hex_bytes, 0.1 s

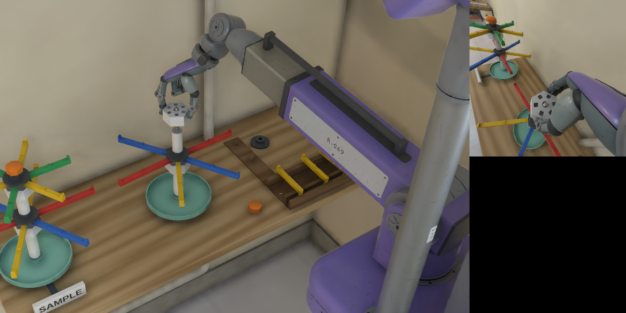R -103 1001 1283, -3 93 -36, -92 12 37, 50, tips 15 14 122, 24 79 123, 6 79 123, -8 29 64, -17 31 57. Base. Camera 1297, 2 66 75, 100 -3 0

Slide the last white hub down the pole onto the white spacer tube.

7D38118718008008009E0800800800800800800800800800800800800800800800800800800
